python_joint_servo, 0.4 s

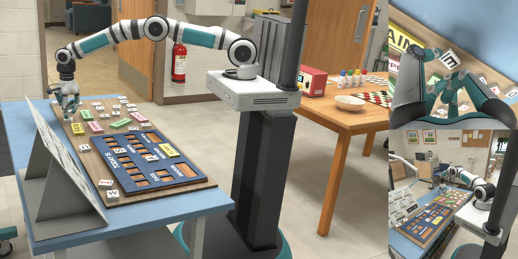R joints 22 73 43 0 64 82, 737 -272 53, 0 0 -100, -24 -97 0, 50, tips 0 -47 147, -20 7 93, 16 21 147, -15 21 147, 13 4 122. Torso joints 698. Base. Camera 806 1489 684, -33 -87 -37, -94 33 7
arm.servo_j([0.384, 1.274, 0.756, 0.003, 1.115, 1.429])
arm.gripper.move(0.050)
arm.move_thumb(0.000, -0.047, 0.147)
arm.move_index(-0.020, 0.007, 0.093)
arm.move_middle(0.016, 0.021, 0.147)
arm.move_ring(-0.015, 0.021, 0.147)
arm.move_little(0.013, 0.004, 0.122)
torso.move(0.698)
base.move(0.000, 0.000, 0.000)

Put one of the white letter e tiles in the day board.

arm.servo_j([0.383, 1.267, 0.770, 0.002, 1.107, 1.428])
arm.gripper.move(0.051)
arm.move_middle(0.016, 0.022, 0.147)
arm.move_ring(-0.016, 0.021, 0.147)
arm.move_little(0.014, 0.005, 0.121)
